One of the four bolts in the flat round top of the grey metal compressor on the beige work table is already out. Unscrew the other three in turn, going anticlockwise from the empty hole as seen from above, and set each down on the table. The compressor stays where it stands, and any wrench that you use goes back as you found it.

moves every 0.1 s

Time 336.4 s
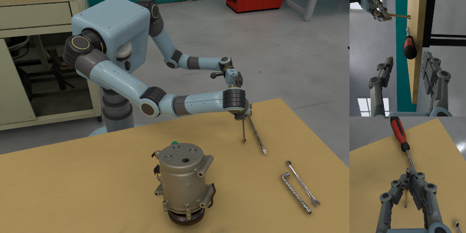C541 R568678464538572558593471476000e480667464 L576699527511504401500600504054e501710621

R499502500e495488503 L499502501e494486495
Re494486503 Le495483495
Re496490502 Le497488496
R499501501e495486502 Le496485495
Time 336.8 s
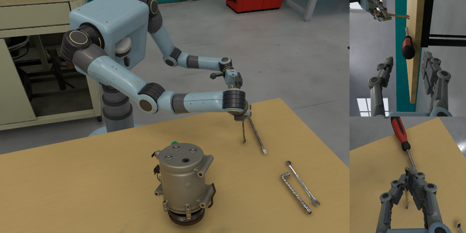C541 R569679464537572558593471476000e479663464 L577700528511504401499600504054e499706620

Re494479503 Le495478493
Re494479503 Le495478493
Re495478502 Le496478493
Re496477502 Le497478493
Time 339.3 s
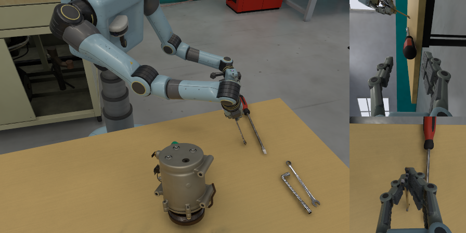C541 R561685467529584546591460514000e472649473 L576700528511504401500600504054e497683613

R483512494486475496500
R483512491486473496500
R483513489486472497500
R484512488487472497500
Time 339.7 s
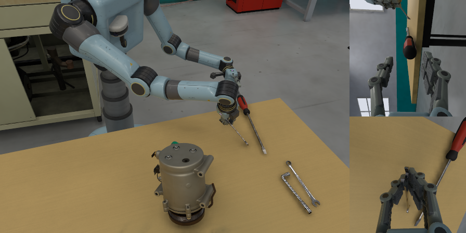C541 R553691463518591536574463556000e471652475 L576700528511504401500600504054e497683613

R484512488487471497500
R485511486487471497500
R486510485487472498500
R489509483488473498500
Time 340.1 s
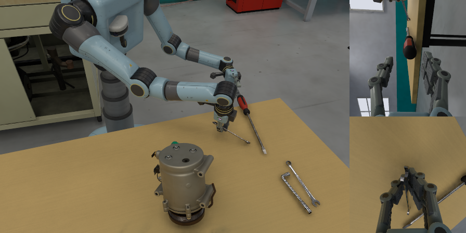C541 R547696458509597524545474586000e470654476 L576700528511504401500600504054e497683613

R491508482489473498500
R493508481489474499500
R495507481489476499500
R497505483490479499500
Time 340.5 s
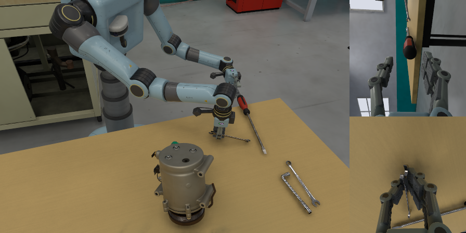C541 R545700451504599513515486598000e470654476 L576700528511504401500600504054e497683613

R498503484491481500500
R499502486492483500500
R500501488493485501500
R500501493496491501500
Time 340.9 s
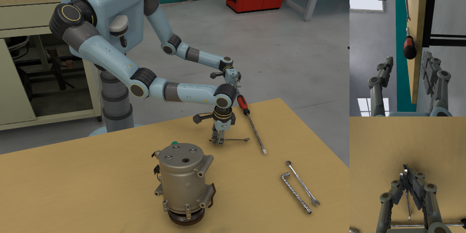C541 R544701444502600501487499599000e470654476 L576700528511504401500600504054e497683613

hold
hold
hold
R499500500500500499510
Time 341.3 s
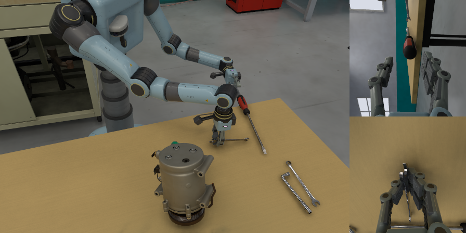C541 R544701444502600500484500599000e471653476 L576700528511504401500600504054e497683613

R500500500500500499512
R500500500500500500500
hold
hold
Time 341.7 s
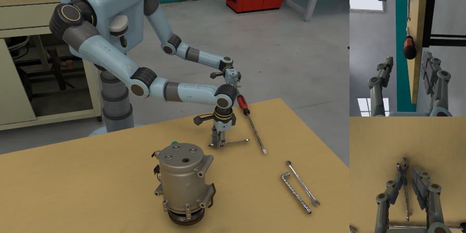C541 R544701444502600500484500599018e470653476 L576700528511504401500600504054e497683613

R499500500500500500508
hold
hold
hold
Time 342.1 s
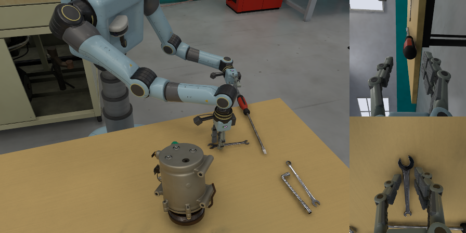C541 R544702444502600500484500599026e470653476 L576699528511504401500600504054e497683613

R500499500500500500508
hold
hold
hold
R500499501
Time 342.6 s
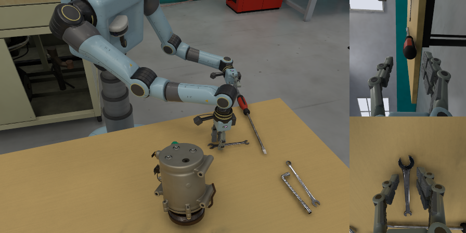C541 R544702444502600500484500599034e470653476 L576699528511504401500600504054e497683613

R502495501
R505491502
R512490503500498501500
R517493504500496501500
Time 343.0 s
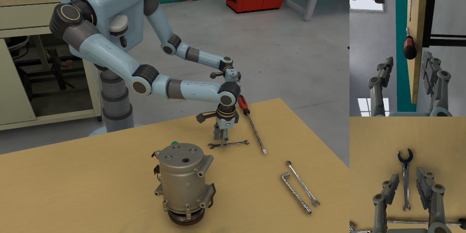C541 R548699445501600500482500598034e472650476 L576699528511504401500600504054e497683613

R514495502500497501500
R505497501
hold
hold
